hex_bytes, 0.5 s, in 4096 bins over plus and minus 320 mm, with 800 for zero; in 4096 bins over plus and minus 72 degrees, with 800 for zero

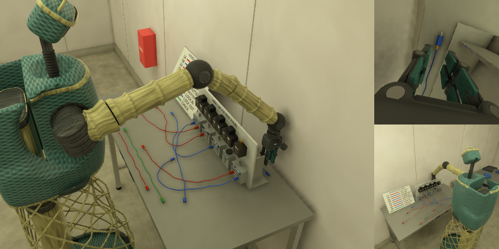R 402 1282 1368, -5 100 -3, -91 -5 -41, 29. Base. Camera 1368, 0 61 79, 100 0 0

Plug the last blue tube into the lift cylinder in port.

7FC7FB95A800800800BEA800800800
